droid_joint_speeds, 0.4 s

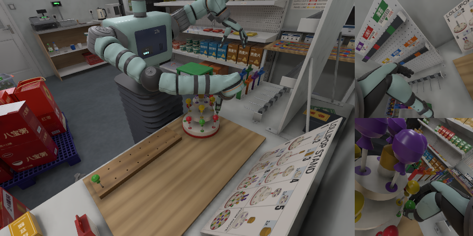R joints 73 10 -54 45 132 -107 -43, 471 48 120, -13 -8 -99, -54 84 0, 19, tips 14 22 105, 18 55 105, 4 53 105. L joints 111 74 -84 130 118 -115 147, 420 202 357, 0 0 -100, -87 -50 0, 81, tips 13 10 103, 18 -89 104, 3 -90 105. Torso joints 295. Base. Camera 838 -525 577, -60 52 -61, 69 72 -7

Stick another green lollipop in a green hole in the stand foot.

[-0.02, -0.04, 0.00, -0.08, -0.04, 0.02, -0.07, 0.70, 0.000, -0.026, 0.004, 0.002, 0.015, 0.003, 0.000, 0.015, 0.005, 0.00, 0.00, 0.00, 0.00, 0.00, 0.00, 0.00, 0.00, 0.000, 0.000, 0.000, 0.000, 0.000, 0.000, 0.000, 0.000, 0.000, 0.000, 0.000, 0.000, 0.000]
